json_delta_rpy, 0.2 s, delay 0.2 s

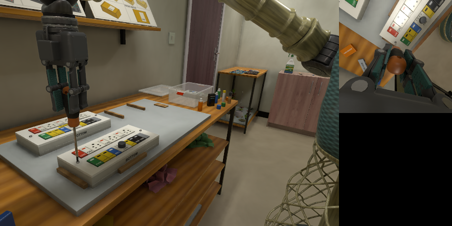R 939 -90 996, 0 0 -100, -88 47 0, 28. Base. Camera 841 388 1138, -26 -91 -34, -97 25 5

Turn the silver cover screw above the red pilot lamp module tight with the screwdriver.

{"arm": {"position": {"x": 0.1, "y": -0.8, "z": 0.6}, "rotation": {"roll": 0.1, "pitch": 0.0, "yaw": 21.5}, "grip": 0.18}}
